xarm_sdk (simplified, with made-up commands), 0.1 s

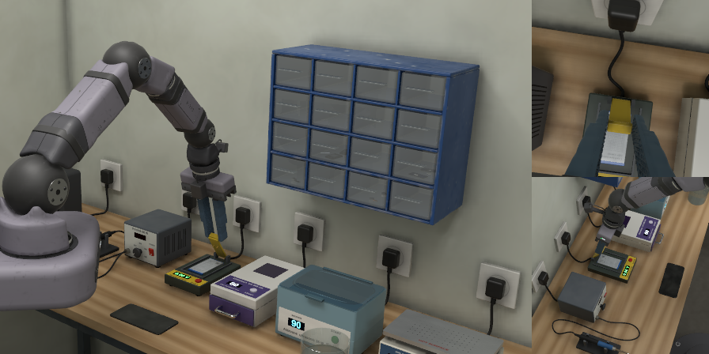R 418 425 110, 17 17 -97, 71 -71 0, 30. Camera 223 -1215 772, 18 94 -30, 98 -17 4
arm.set_servo_cartesian([417.7, 424.6, 110.2, 180.0, -14.1, 45.0])
arm.set_gripper_position(199)

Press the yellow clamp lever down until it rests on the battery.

arm.set_servo_cartesian([403.0, 410.2, 95.2, 179.9, -13.7, 45.0])
arm.set_gripper_position(188)
